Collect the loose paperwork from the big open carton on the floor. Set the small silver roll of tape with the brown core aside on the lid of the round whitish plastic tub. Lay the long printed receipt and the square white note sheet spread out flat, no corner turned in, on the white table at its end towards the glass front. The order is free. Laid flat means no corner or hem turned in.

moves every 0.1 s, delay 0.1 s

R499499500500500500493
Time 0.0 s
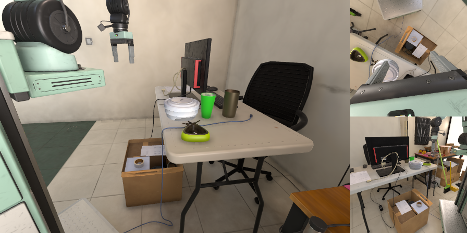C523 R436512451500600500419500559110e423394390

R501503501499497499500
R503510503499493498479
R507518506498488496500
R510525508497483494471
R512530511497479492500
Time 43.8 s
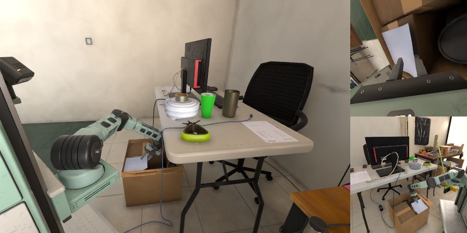C523 R444683481437577490576564512015e416592457

hold
hold
hold
R499498499
R496490500501503498500
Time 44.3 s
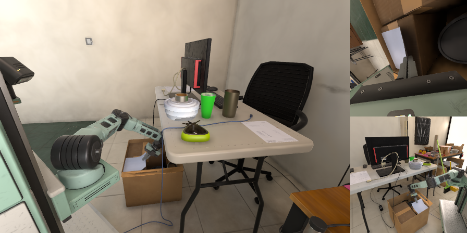C523 R444683481437577490576564512002e416592457

R491481501501506495500e477484502
R486475502501509493500
R483473502501510492500
R480469503500512491500
R478466504500515490500
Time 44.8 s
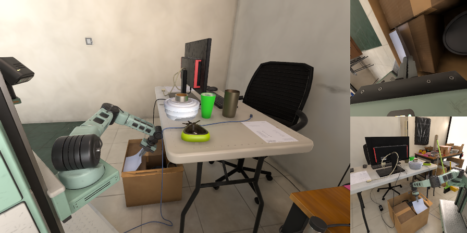C523 R438673482444583500583556502002e403583457

R478462504500516489500e451466487
R478457504499517490500e452466483
R481452505499517492500
R486448505499516494500
R491445505499515495500
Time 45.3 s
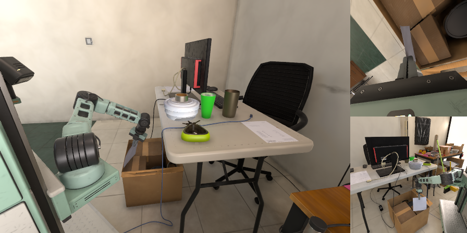C523 R427651484461591514588541475002e379563449

R495446505498514497500e481468481
R497454504499511498500
R499465503499507499500
R500481502
R500493500500501500500
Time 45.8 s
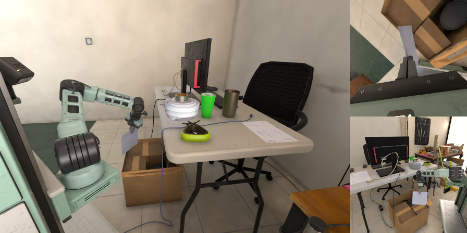C523 R425627487469593519583537458002e371547440

hold
hold
hold
hold
hold
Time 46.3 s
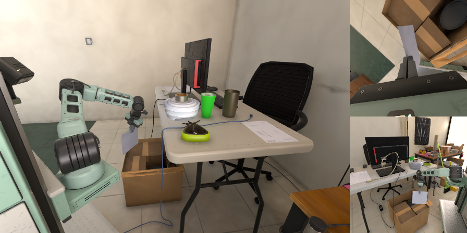C523 R425627486469593519583537458002e371546439

hold
hold
hold
R501487501499503500500
R503472502499507500500
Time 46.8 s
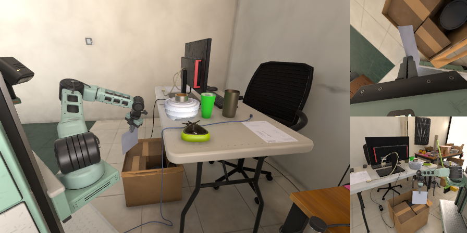C523 R425627486469593519583537457002e371546439

R505457503499509500500e498479489
R506446503500511500500e499477487
R509438503500512500500e501474486
R511435502500513501500e505472486
R514436501501513501500e509473487
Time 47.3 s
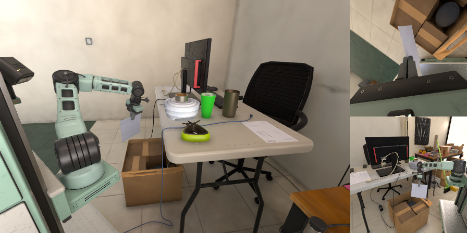C523 R428604488472593524575536444002e371536433

R517435500501513501500e512475488
R519437499501513501500e514477490
R522436498502513502500e517477491
R524438497503514502500e519478492
R526439495503514502500e521480492
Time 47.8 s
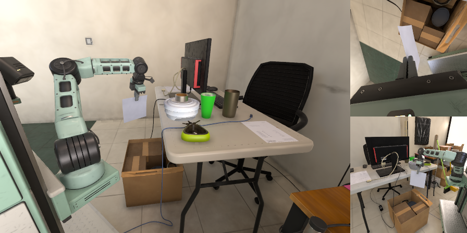C523 R438570488477592531559539429002e377522428

R529440493503515501500e524476489
R532442491503515501500e527471483
R535444488504516501500e528474484
R538446486504517501500
R539450483504518501500e528483489
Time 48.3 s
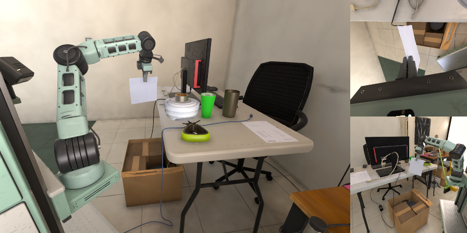C523 R456537484486589543534545417002e390509421

R542452480505519501500e530480482
R545456476505519501500e529483484
R547460473505520500500
R549465470504521500500
R550470467504522500500
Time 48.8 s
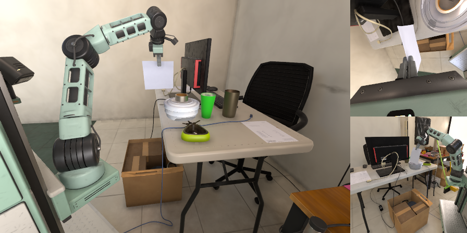C523 R480514473501585552503552415002e406501415

R551474465504522499500
R553477462505523498500
R552482461504523498500
R553485459504523499500
R554489458504524498500
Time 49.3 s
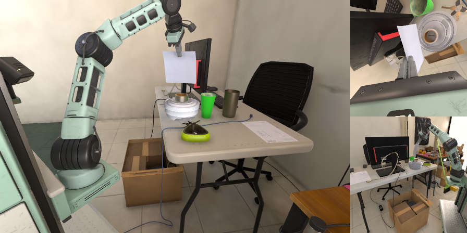C523 R508502454524581553470558424002e421499413

R553493456504524498500
R552498457503524497500
R552502456503524497500
R551508457502523498500
R550513458502523498500
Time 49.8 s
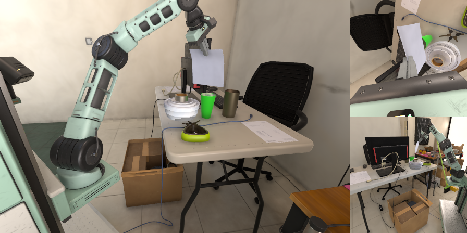C523 R534500434546577544446563445002e436501412

R548521460502522497500
R544527462502521497500
R539533465501519498500
R535538469501518498500
R529544473501516498500
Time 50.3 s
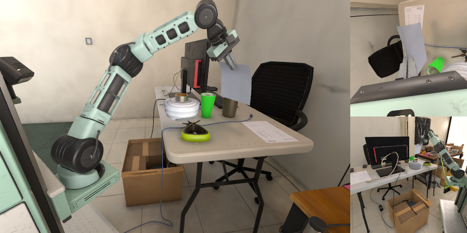C523 R561514412563574524431567473002e449508416

R523547477500514499500
R514548482500510499500
R505547487500507499500
R494544491500504499500
R486542493500503500500
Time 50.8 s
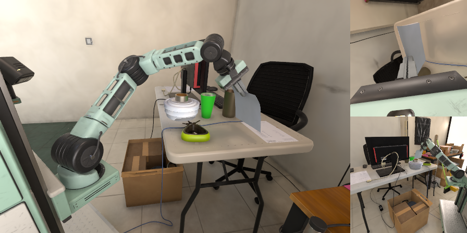C523 R570540402568572512429569488002e454518424

R481536495
R478533496500501501500
R477530496e485506512
R478528497499500502500
R480526498499500503500
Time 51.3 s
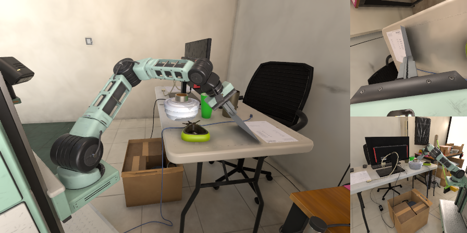C523 R561558400568573510428569489002e445521432

R481525498
R484523498500500502500
R487522498500500502500
R489520498500500503500
R492516499500500502524
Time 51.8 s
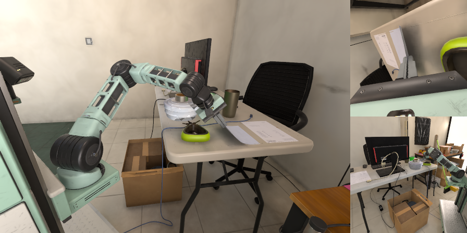C523 R553572399565576510425565488002e441523435

R495509499
hold
hold
hold
hold
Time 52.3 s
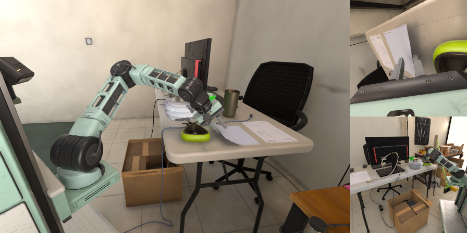C523 R551575398564577510424564488026e440524436

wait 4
R499498500
hold
hold
hold
R492492499500500500507
R485485498500500500523
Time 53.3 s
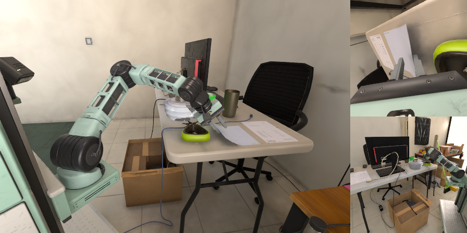C523 R551575398564577510424564488026e440524436

R483478497
R484473497500500500540
R484465498500500500530
R485460498500500500513
R488456498
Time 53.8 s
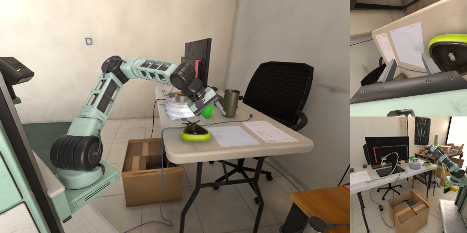C523 R543563397564577510424564488068e432519434

R490456498
R492463499
R495473499
R497485500
hold
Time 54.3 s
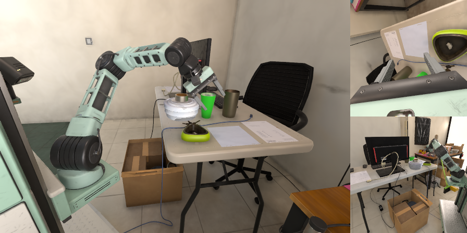C523 R539543396563577509424564488078e428515431

hold
hold
R500499499
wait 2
R499499500
hold
